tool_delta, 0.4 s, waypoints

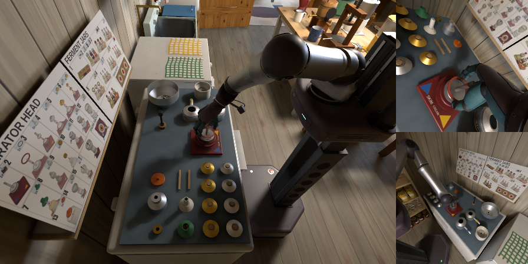R 69 698 593, -1 100 0, -87 -1 -50, 66, tips 15 6 125, 24 87 126, 6 87 125, -10 43 56, -22 42 51. Base. Camera 801, 3 77 64, 100 -4 0

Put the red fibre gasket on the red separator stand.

R500500510500505500485t501512500i500493500m500495499r500499500l500500500 B500500500
